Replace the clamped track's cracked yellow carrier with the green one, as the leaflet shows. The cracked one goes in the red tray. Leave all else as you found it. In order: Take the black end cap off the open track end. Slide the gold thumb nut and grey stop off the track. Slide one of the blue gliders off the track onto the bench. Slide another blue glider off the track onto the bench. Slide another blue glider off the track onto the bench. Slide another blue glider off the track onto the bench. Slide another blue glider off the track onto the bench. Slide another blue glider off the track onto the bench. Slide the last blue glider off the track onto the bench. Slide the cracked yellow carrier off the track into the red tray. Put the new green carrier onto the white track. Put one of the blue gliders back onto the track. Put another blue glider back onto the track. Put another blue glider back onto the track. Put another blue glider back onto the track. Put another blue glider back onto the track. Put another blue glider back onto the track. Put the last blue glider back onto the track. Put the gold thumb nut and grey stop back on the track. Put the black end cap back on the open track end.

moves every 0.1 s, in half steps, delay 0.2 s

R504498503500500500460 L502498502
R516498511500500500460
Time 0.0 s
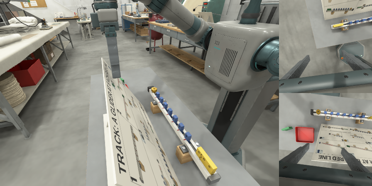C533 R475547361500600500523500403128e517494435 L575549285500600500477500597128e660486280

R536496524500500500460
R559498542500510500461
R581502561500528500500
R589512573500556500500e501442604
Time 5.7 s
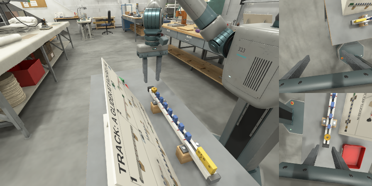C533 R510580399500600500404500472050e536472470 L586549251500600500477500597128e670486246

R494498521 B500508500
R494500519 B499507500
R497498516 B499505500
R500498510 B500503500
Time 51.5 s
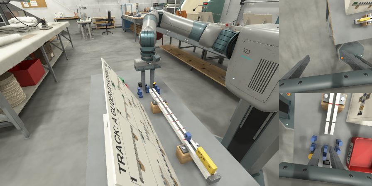C533 R506601412500600500404500472032e523517494 L587549246500600500477500597128e672486241

R526450424
R534466393e463460399
R539480377e461464382
R540488373e464468374
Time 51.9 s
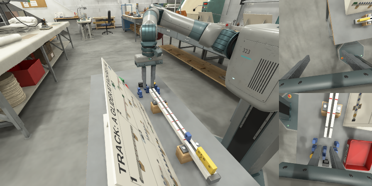C533 R508592404500600500404500472032e520511485 L587549247500600500477500597128e672486241

R540492373e469476371
R540492373e473482370
R540490373e479484369
R540492373e486486369
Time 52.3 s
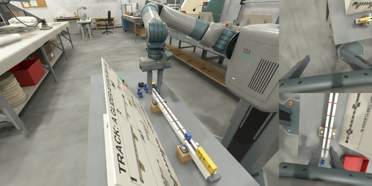C533 R514590385500600501404500472032e516507469 L587549246500600500477500597128e672486241

R540492373
R540492373
R540490373
R540490373
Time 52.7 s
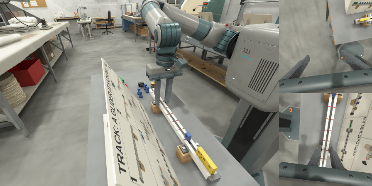C533 R520589363500600501404500472032e513504446 L587549246500600500477500597128e672486241

R540490373e520498371
R539496375e526500373
R539498379
R533500397
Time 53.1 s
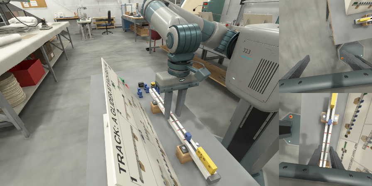C533 R527588342500600501404500472032e514504424 L587549246500600500477500597128e672486241

R526502420
R515502454
hold
hold
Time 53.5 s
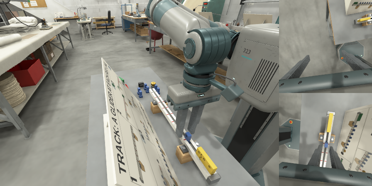C533 R532588323500600501404500472032e519504406 L587549246500600500477500597128e672486241

hold
hold
hold
R502498500500500500468
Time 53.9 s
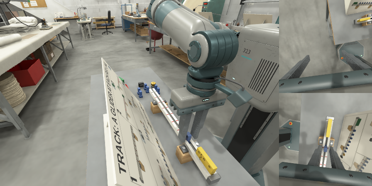C533 R533588320500600500404500472032e520505403 L587549247500600500477500597128e672486241

R502498502
hold
hold
hold
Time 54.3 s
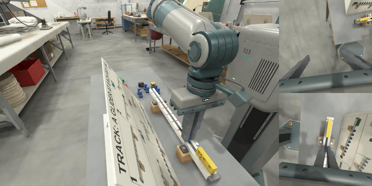C533 R533588320500600500404500472011e520505403 L587549246500600500477500597128e672486241

hold
R495498525
R485498554
R473498593
R466498618
R463498631e475492624
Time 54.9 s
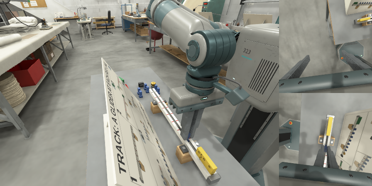C533 R532588323500600500404500472011e519505406 L587549246500600500477500597128e672486241

R463498635
R462498637
R462498637
R462498637
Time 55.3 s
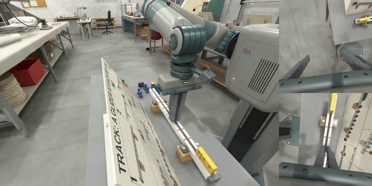C533 R526588343500600499404499471011e514503426 L587549247500600500477500597128e672486241

R462498637e504508633
R462498637e512506633
R462498637e520508633
R463498635
